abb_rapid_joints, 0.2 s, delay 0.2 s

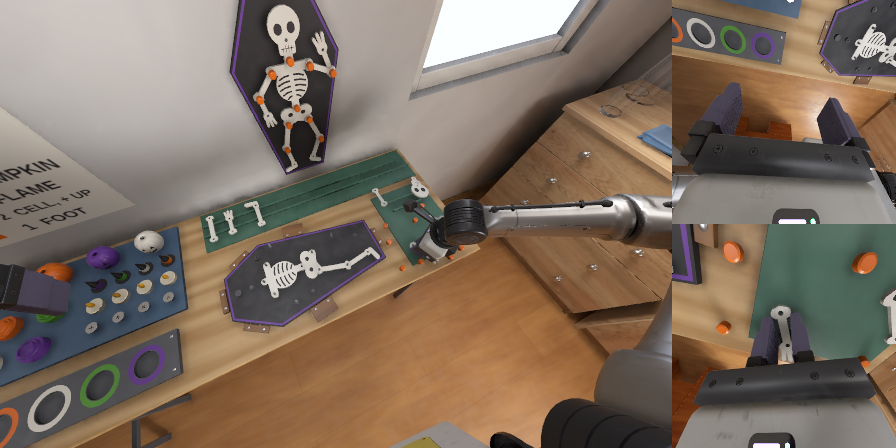R joints 101 73 -126 131 69 -59 29, 377 -319 22, 16 11 -98, 56 -83 0, 19. L joints 112 68 -82 124 114 -108 65, 372 319 319, 0 0 -100, 9 -100 0, 94. Torso joints 232. Camera 222 -21 583, 46 -16 -87, -32 -95 0
T_ROB_R: MoveAbsJ [100.7,72.7,-125.9,131.4,69.2,-59.1,28.9], vmax, fine, tool0;
T_ROB_R: g_MoveTo 18.6;
T_ROB_L: MoveAbsJ [111.8,67.9,-81.6,123.7,113.6,-108.5,65.5], vmax, fine, tool0;
T_ROB_L: g_MoveTo 94.0;
Set_torso [231.6];

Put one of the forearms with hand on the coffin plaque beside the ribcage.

T_ROB_R: g_MoveTo 0.0;
